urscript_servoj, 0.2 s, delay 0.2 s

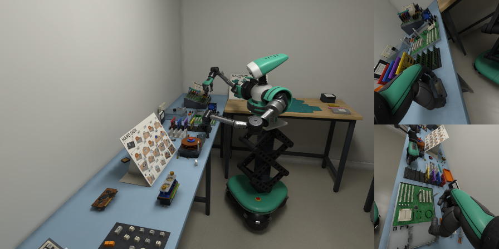R joints 147 114 -101 124 104 -93 -12, 328 -403 229, -1 1 -100, 87 49 0, 20, tips 16 22 107, 17 72 108, 6 44 74, -10 40 66, -21 40 59. L joints 73 27 -67 81 97 -76 -58, 501 8 15, 0 0 -100, 24 97 0, 36, tips 15 -12 125, 15 -81 125, 6 -45 65, -10 -41 58, -22 -41 52. Torso joints 233. Base. Camera 1115 1561 762, -26 -89 -37, -96 29 -2
servoj([2.5730, 1.9947, -1.7696, 2.1712, 1.8094, -1.6293, -0.2034]) # right
rq_move(201) # right
set_thumb([0.016, 0.022, 0.107]) # right
set_index([0.017, 0.072, 0.108]) # right
set_middle([0.006, 0.044, 0.074]) # right
set_ring([-0.010, 0.040, 0.066]) # right
set_little([-0.021, 0.040, 0.059]) # right
servoj([1.2692, 0.4764, -1.1709, 1.4126, 1.6981, -1.3206, -1.0142]) # left
rq_move(160) # left
set_thumb([0.015, -0.012, 0.125]) # left
set_index([0.015, -0.081, 0.125]) # left
set_middle([0.006, -0.045, 0.065]) # left
set_ring([-0.010, -0.041, 0.058]) # left
set_little([-0.022, -0.041, 0.052]) # left
set_torso([0.233])
set_base([0.000, 0.000, 0.0000])

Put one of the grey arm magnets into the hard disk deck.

servoj([2.5734, 1.9951, -1.7686, 2.1730, 1.8097, -1.6300, -0.2019]) # right
rq_move(202) # right
set_thumb([0.016, 0.023, 0.106]) # right
set_middle([0.006, 0.043, 0.073]) # right
servoj([1.2862, 0.5296, -1.1469, 1.4885, 1.6684, -1.2880, -0.8525]) # left
rq_move(200) # left
set_thumb([0.015, -0.019, 0.124]) # left
set_index([0.016, -0.074, 0.125]) # left
set_ring([-0.011, -0.042, 0.057]) # left
set_little([-0.021, -0.041, 0.052]) # left
